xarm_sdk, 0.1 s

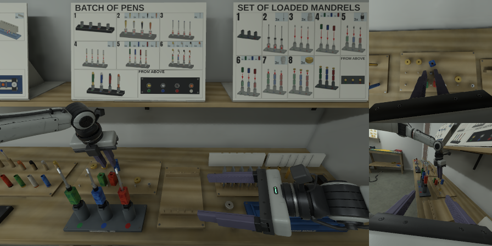R 422 -35 1000, 23 91 -34, 97 -25 0, 100. L 603 335 904, 27 5 -96, 20 -98 0, 24. Base. Head 4 31. Camera 160 6 1367, 85 6 -52, 7 -100 0
right.set_servo_cartesian([422.4, -35.3, 999.8, -179.6, -70.2, 75.4])
right.set_gripper_position(662)
left.set_servo_cartesian([602.5, 334.9, 903.6, 179.9, -16.0, 11.3])
left.set_gripper_position(156)
base.move(0.0, 0.0, 0.0)
head.move(4.1, 31.0)

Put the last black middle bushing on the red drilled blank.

right.set_servo_cartesian([422.3, -35.2, 999.9, -179.6, -70.2, 75.4])
left.set_servo_cartesian([602.5, 334.9, 884.6, 179.9, -16.0, 11.3])
